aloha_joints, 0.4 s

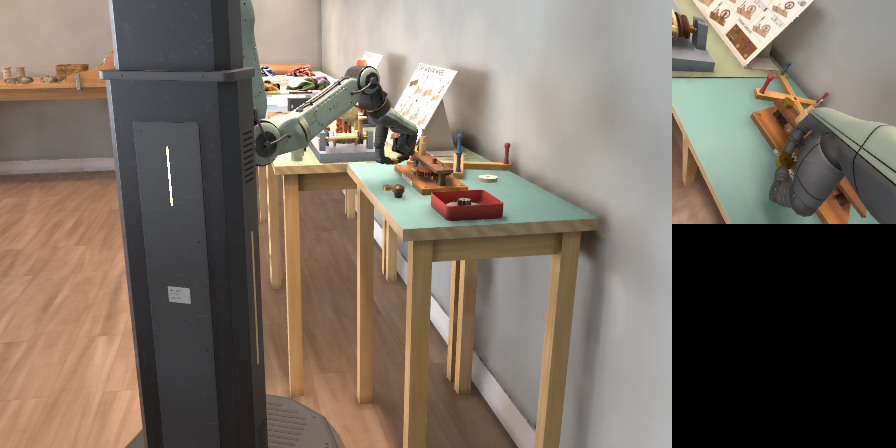R joints 35 4 112 -4 -79 6, 502 -288 845, 0 0 -100, 75 -66 0, 11, tips 23 35 128, 24 76 130, 8 54 76, -13 52 67. Torso joints 650. Base. Camera -1243 -601 1216, 92 25 -29, 26 -97 -1
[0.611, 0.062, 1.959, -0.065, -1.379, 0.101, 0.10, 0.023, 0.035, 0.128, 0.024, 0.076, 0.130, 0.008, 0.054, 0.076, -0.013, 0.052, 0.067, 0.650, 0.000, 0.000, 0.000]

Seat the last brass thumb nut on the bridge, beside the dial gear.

[0.731, 0.105, 2.004, -0.107, -1.473, 0.145, 0.00, 0.022, 0.037, 0.127, 0.025, 0.072, 0.129, 0.008, 0.053, 0.076, -0.013, 0.052, 0.067, 0.650, 0.000, 0.000, 0.000]
